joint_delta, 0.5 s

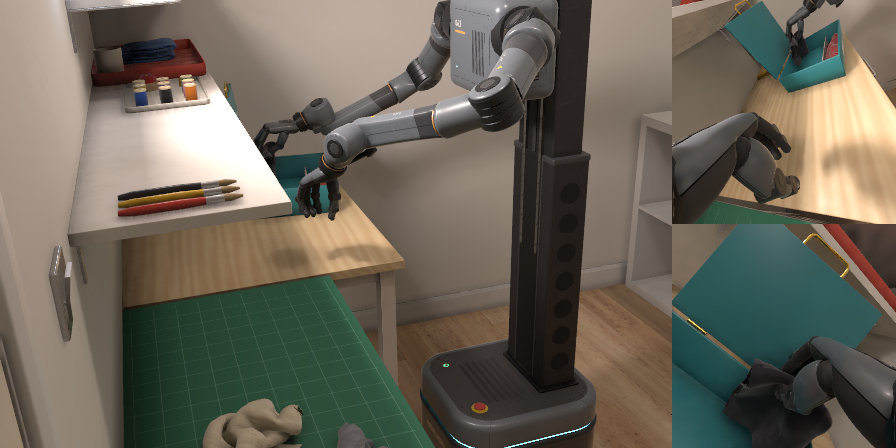R joints -5 50 -11 75 -47 0 100, 590 -500 902, 50 -7 -86, 86 -10 50, 0, tips 18 43 121, 25 59 125, 6 59 125, -13 53 121. L joints 50 58 -70 103 75 -38 -9, 562 102 920, -1 -1 -100, -48 88 0, 35, tips 17 -21 124, 26 -72 125, 6 -72 125, -15 -73 121. Torso joints 758. Base. Camera 970 1757 1581, -24 -90 -38, -96 28 -6

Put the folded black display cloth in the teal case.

R484483506508497485493501t502518492i499485494m500491496r500501500 L500500500500500500500499t500500500i500500500m500500500r500500500 B500500500
